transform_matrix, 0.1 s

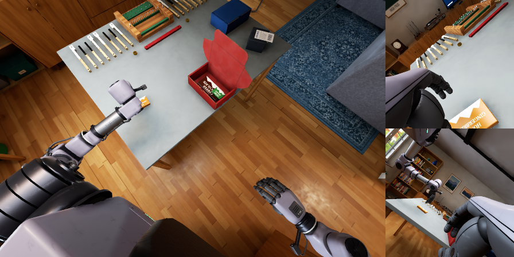R 302 -215 922, 16 62 -77, 19 74 64, 26, tips 15 26 125, 22 67 125, 5 67 125, -13 68 121, -33 69 109. L 367 502 860, 0 -1 -100, -41 -91 0, 76, tips 14 -1 125, 25 -92 125, 5 -92 126, -11 -40 66, -27 -37 59. Base. Camera 204 28 1523, 26 17 -95, 55 -84 0
right matrix: -0.969 0.191 0.159 0.302 0.248 0.744 0.620 -0.215 0.000 0.640 -0.768 0.922; gripper: 0.026; thumb: 0.015 0.026 0.125; index: 0.022 0.067 0.125; middle: 0.005 0.067 0.125; ring: -0.013 0.068 0.121; little: -0.033 0.069 0.109
left matrix: 0.911 -0.412 0.000 0.367 -0.412 -0.911 -0.005 0.502 0.002 0.005 -1.000 0.860; gripper: 0.076; thumb: 0.014 -0.001 0.125; index: 0.025 -0.092 0.125; middle: 0.005 -0.092 0.126; ring: -0.011 -0.040 0.066; little: -0.027 -0.037 0.059
base: 0.000 0.000 0.000

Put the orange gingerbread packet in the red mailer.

right index: 0.022 0.068 0.125; middle: 0.005 0.068 0.125; little: -0.032 0.069 0.110
left matrix: 0.915 -0.404 0.000 0.368 -0.404 -0.915 -0.005 0.502 0.002 0.005 -1.000 0.827; thumb: 0.015 -0.001 0.125; index: 0.025 -0.093 0.125; little: -0.027 -0.038 0.059
